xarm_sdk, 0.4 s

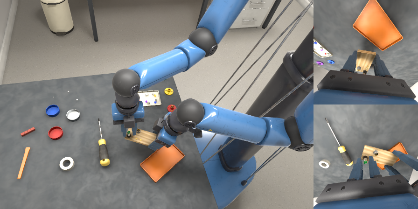R 508 88 116, -1 11 -99, -100 -2 1, 22. L 419 118 90, 33 -15 -93, 42 91 1, 49. Camera 529 466 809, -15 -56 -81, -99 15 8
right.set_servo_cartesian([508.2, 88.2, 115.6, 179.6, 6.3, -89.0])
right.set_gripper_position(196)
left.set_servo_cartesian([419.4, 117.8, 89.5, 179.6, 21.2, 155.1])
left.set_gripper_position(440)

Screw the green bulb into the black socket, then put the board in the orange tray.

right.set_servo_cartesian([507.9, 90.5, 115.8, 179.9, 0.6, -89.0])
left.set_servo_cartesian([419.4, 117.7, 89.6, 179.6, 21.2, 155.1])
left.set_gripper_position(351)
